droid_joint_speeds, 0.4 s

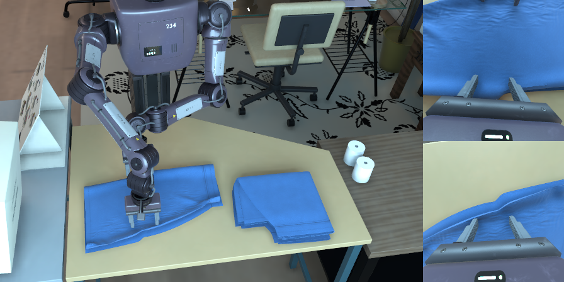R joints 91 17 -127 55 -59 21 -37, 613 -196 27, 0 1 -100, -17 -99 -1, 70. L joints 25 -6 -62 85 -26 -88 80, 416 -165 27, 39 -6 -92, -16 -99 0, 69. Torso joints 743. Base. Camera 1596 -366 1363, -67 27 -69, 33 94 5

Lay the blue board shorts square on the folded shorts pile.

[-0.03, -0.02, -0.01, -0.05, 0.02, 0.01, -0.01, 0.36, 0.01, 0.02, -0.04, -0.03, 0.02, 0.05, 0.01, 0.38, 0.000, 0.000, 0.000, 0.000]
